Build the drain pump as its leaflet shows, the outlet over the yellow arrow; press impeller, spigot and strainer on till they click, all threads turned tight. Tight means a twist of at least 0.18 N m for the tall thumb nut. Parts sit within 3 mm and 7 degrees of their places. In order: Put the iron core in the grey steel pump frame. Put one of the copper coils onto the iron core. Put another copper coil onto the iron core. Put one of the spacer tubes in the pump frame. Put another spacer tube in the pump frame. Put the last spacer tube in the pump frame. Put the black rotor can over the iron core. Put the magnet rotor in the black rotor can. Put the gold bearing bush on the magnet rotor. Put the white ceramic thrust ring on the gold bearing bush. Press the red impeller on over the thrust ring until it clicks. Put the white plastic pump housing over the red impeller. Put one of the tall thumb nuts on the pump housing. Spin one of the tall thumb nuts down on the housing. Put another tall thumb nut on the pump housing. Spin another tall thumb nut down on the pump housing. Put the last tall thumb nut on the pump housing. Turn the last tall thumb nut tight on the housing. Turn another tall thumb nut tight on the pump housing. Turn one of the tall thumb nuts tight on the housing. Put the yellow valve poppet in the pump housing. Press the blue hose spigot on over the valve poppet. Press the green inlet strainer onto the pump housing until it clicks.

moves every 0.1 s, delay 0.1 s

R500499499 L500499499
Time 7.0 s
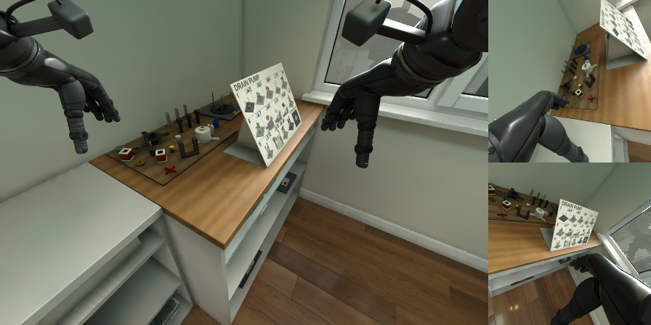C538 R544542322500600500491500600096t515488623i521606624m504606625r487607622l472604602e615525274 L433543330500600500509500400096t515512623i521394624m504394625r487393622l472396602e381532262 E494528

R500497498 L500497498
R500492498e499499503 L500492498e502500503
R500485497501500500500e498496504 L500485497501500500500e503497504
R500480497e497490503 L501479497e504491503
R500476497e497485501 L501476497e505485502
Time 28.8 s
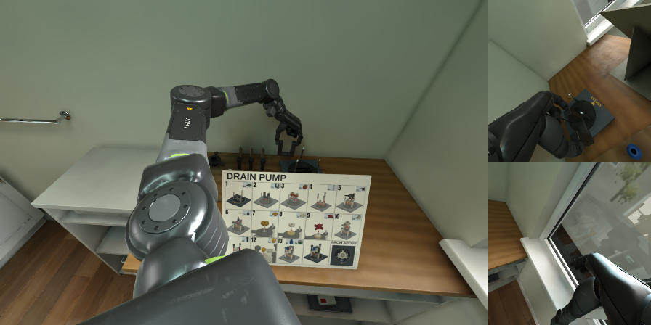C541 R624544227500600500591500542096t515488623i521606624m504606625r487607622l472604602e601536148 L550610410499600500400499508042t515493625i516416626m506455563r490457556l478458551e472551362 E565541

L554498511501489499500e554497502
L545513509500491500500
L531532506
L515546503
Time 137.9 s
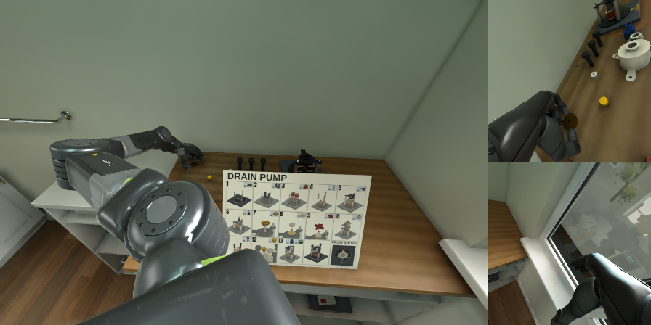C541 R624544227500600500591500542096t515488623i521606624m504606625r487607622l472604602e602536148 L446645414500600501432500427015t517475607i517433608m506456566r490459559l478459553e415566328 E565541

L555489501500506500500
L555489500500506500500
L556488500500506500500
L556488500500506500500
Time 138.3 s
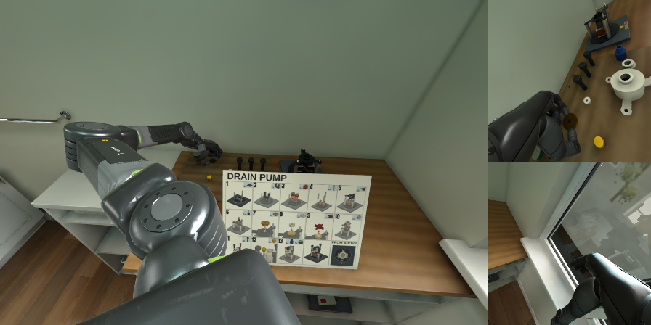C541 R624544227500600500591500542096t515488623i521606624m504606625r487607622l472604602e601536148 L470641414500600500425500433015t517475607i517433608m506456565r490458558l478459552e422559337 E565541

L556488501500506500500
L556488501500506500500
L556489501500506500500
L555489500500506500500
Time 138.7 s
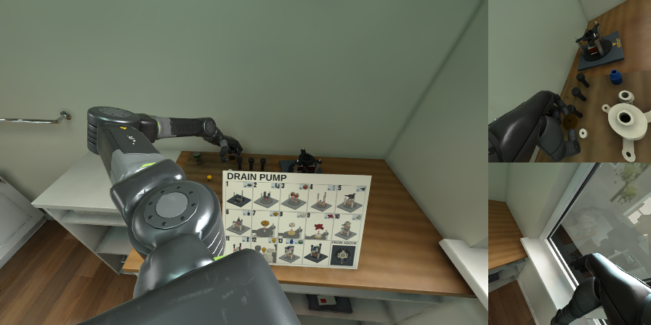C541 R624544227500600500591500542096t515488623i521606624m504606625r487607622l472604602e601536148 L492636414500600500420500440015t517475607i517433608m506455565r490458558l478459552e431556346 E565541

L555488500501506499500
L555488500501506500500
L555488500500506500500
L555488500500506500500
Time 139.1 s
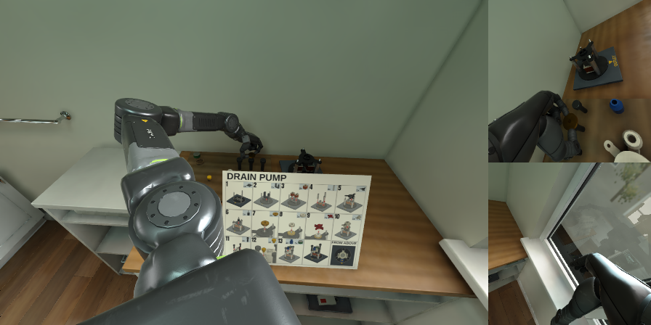C541 R624544227500600500591500542096t515488623i521606624m504606625r487607622l472604602e601536148 L514633415500600500415500447015t517475607i517433608m506455565r490458558l478459552e443556353 E565541

L554488500500506500500
L554488500501506500500
L554488500501506500500
L554489500500506500500
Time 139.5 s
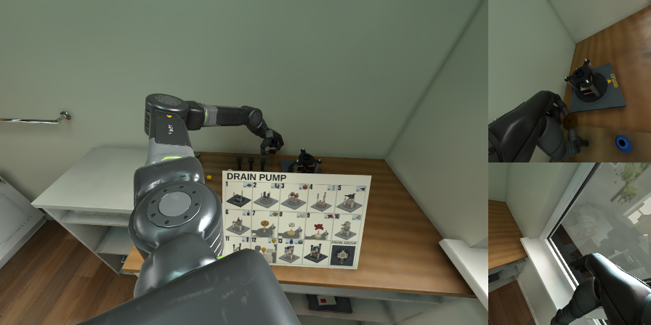C541 R624544227500600500591500542096t515488623i521606624m504606625r487607622l472604602e601536148 L535628415500600500411500454015t517475607i517433608m506455565r490458558l478459552e458556359 E565541

L555488500500506499500
L555488500500506499500e548498508
L552489500501506500500
L548490500501505500500
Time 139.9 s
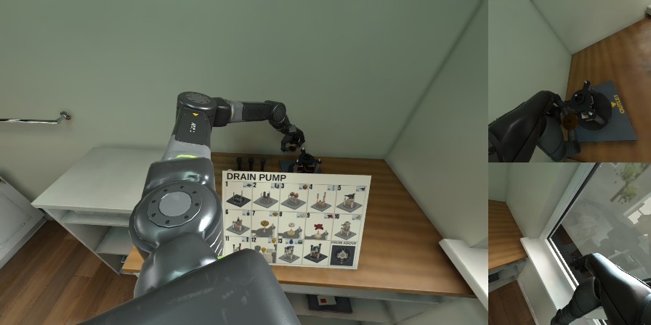C541 R624544227500600500591500542096t515488623i521606624m504606625r487607622l472604602e601536148 L557625415500600499408500461015t517475607i517433608m506455565r490458558l478459552e477556362 E565541

L536498499501504500500
L520508499
L506513499
hold
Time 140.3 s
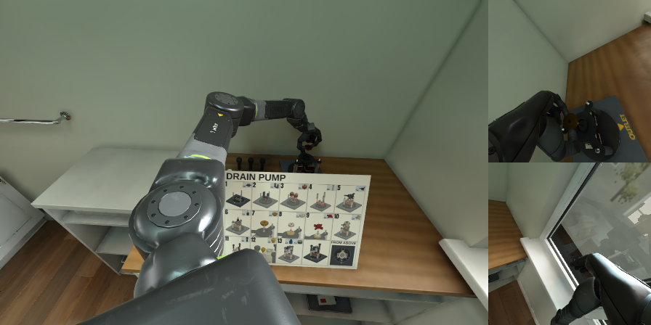C541 R624544227500600500591500542096t515488623i521606624m504606625r487607622l472604602e600536148 L569626416500600500406500466015t517475607i517433608m506455565r490458558l478459552e487559362 E565541

hold
hold
hold
hold
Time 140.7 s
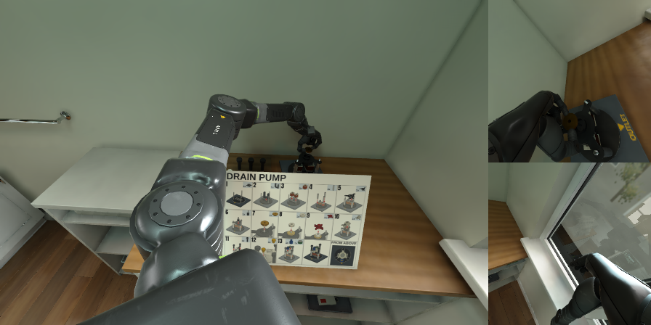C541 R624544227500600500591500542096t515488623i521606624m504606625r487607622l472604602e601536148 L569627416500600500406500466015t517475607i517433608m506455565r490458558l478459552e488559362 E565541

hold
hold
L499498498
hold
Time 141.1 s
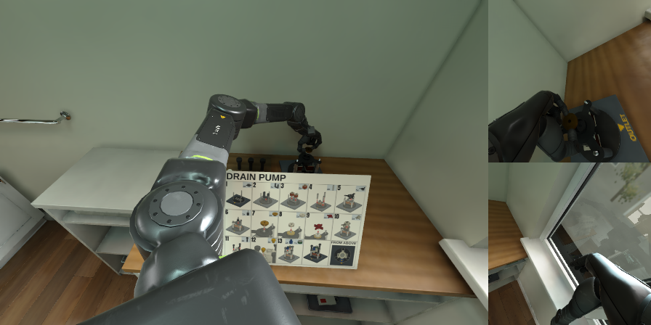C541 R624544227500600500591500542096t515488623i521606624m504606625r487607622l472604602e601536148 L569627416500600500406500466015t517475607i517433608m506455565r490458558l478459552e487559362 E565541

hold
hold
L499499499497500499500
L499501500492500498500
L499504500491500497500
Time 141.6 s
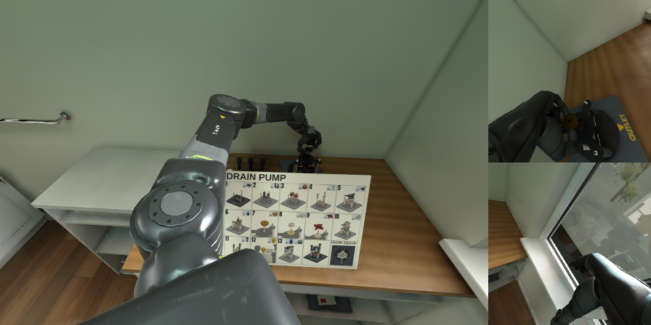C541 R624544227500600500591500542096t515488623i521606624m504606625r487607622l472604602e601536148 L569627415501600498406500466015t517475607i517433608m506455565r490458558l478459552e488560362 E565541

L500504500
L500504499
L500504498
L499504498
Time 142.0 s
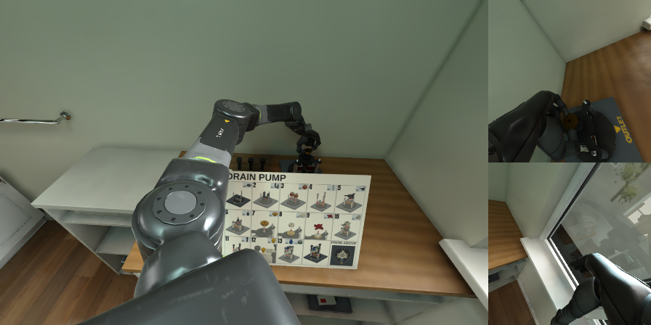C541 R624544227500600500591500542096t515488623i521606624m504606625r487607622l472604602e601536148 L569629416503600491406500466015t517475607i517433608m506455565r490458558l478459552e490562361 E565541

L499503499
L499503499
L500504499
L500504499
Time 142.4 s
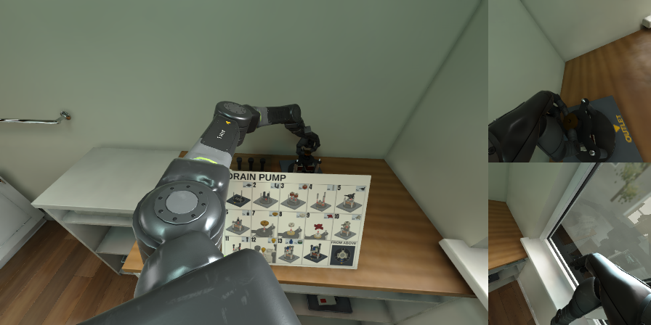C541 R624544227500600500591500542096t515488623i521606624m504606625r487607622l472604602e601536148 L569631416503600491406500466015t517475607i517433608m506455565r490458558l478459552e491563361 E565541

L500504499
L499504498
L499504498
L499504498
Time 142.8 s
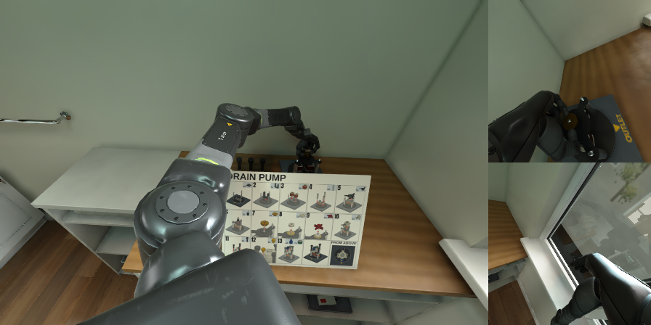C541 R624544227500600500591500542096t515488623i521606624m504606625r487607622l472604602e601536148 L569634416503600491406500466015t517475607i517433608m506455565r490458558l478459552e492564361 E565541

L499504499
L499503499
L500498499
hold
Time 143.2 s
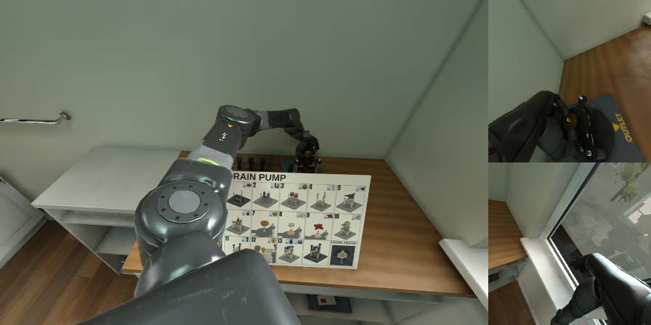C541 R624544227500600500591500542096t515488623i521606624m504606625r487607622l472604602e601536148 L569635416503600491406500466015t517475607i518434607m506455565r490458558l478459552e492566361 E565541

L499498499
hold
hold
hold
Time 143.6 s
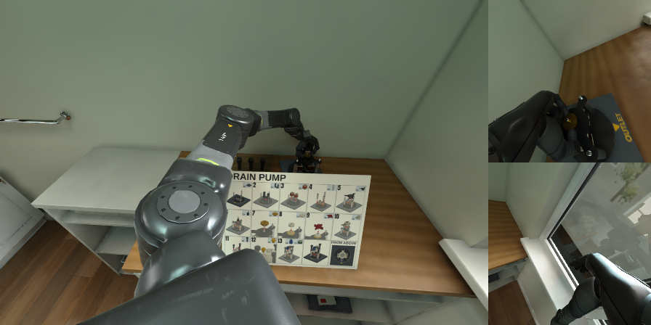C541 R624544227500600500591500542096t515488623i521606624m504606625r487607622l472604602e601536148 L569635416503600491406500466015t517475607i518433607m506455565r490458558l478459552e492565361 E565541

Lt500497498i500504500r500499500
Lt500499499i500502500
Lt500501500i500500499r500501500
Lt500502500i500499499r500501500
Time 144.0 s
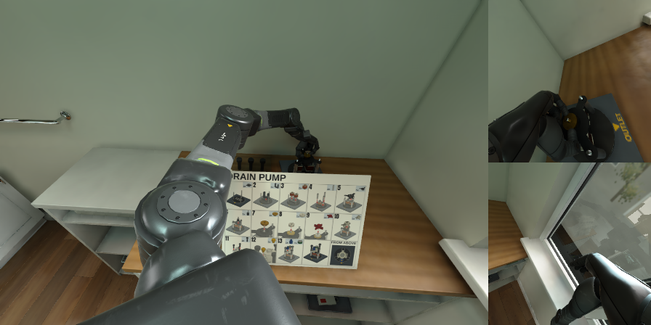C541 R624544227500600500591500542096t515488623i521606624m504606625r487607622l472604602e601536148 L569635416503600491406500466016t517475607i517433608m506455565r490458558l478459552e492565361 E565541

Lt499502500i500498500
Lt500503500i500498500
Lt499505500i499495500
Li499494500m500501504r500501503l500501503
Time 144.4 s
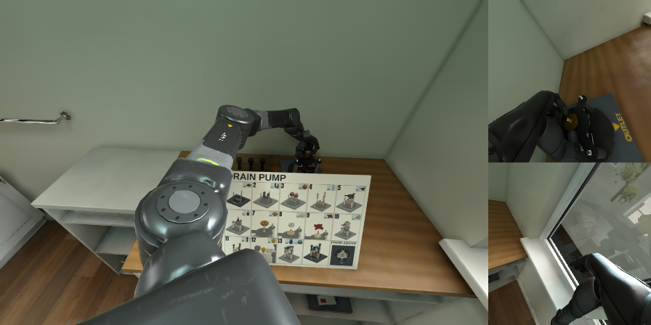C541 R624544227500600500591500542096t515488623i521606624m504606625r487607622l472604602e601536148 L569635416503600491406500466020t517478607i517431607m506455565r490459558l478459552e492565361 E565541

Lm500500506r500501506
Lm500500506l500500503
L500497499m500500505r500500504l501501504
L499485499m500501504
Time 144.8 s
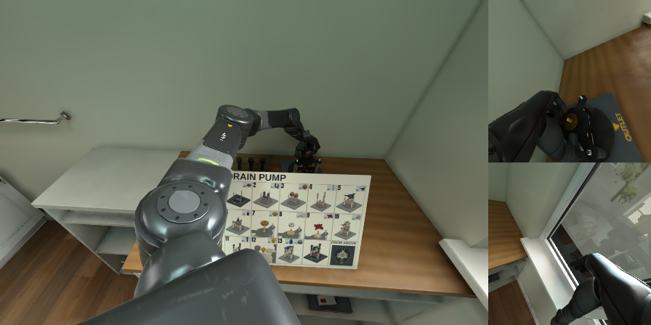C541 R624544227500600500591500542096t515488623i521606624m504606625r487607622l472604602e601536148 L569635416503600491406500466026t516481607i516425607m506456572r490460564l478459556e492565361 E565541

L498469498500499500500r500500502l501501503
L487467499500495500500m500500501
L473477498500489501500
L459493499500484501500
